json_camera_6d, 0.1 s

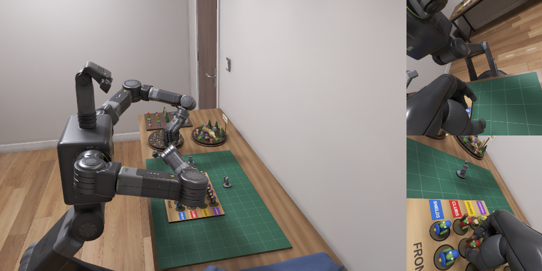R -81 220 1545, 3 91 40, 54 -36 76, 5, tips 16 32 124, 16 61 125, 6 44 69, -10 41 62, -22 40 56. L -160 39 1704, 1 91 41, 75 -28 59, 22, tips 14 -21 124, 15 -73 126, 6 -43 74, -10 -40 66, -22 -39 60. Base. Camera 875, -1 -91 -41
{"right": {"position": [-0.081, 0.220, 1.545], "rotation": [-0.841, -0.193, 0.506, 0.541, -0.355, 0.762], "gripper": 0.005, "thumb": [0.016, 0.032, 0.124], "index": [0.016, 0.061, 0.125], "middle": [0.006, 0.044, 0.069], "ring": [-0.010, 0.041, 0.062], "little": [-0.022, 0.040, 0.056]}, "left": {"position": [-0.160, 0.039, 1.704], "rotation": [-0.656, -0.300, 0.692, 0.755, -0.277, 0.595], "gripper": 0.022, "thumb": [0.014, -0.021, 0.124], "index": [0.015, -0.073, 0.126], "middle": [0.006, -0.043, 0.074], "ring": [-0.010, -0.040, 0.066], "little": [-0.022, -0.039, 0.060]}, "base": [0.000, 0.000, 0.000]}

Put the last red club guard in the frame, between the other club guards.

{"right": {"position": [-0.081, 0.220, 1.545], "rotation": [-0.840, -0.193, 0.507, 0.541, -0.356, 0.762], "gripper": 0.001, "thumb": [0.016, 0.035, 0.123], "index": [0.016, 0.058, 0.124], "middle": [0.006, 0.043, 0.070], "ring": [-0.010, 0.040, 0.062], "little": [-0.022, 0.040, 0.055]}, "left": {"position": [-0.159, 0.039, 1.704], "rotation": [-0.656, -0.300, 0.693, 0.755, -0.277, 0.595], "gripper": 0.022, "thumb": [0.015, -0.021, 0.124], "index": [0.015, -0.073, 0.126], "middle": [0.006, -0.043, 0.074], "ring": [-0.010, -0.040, 0.066], "little": [-0.021, -0.039, 0.059]}, "base": [0.000, 0.000, 0.000]}
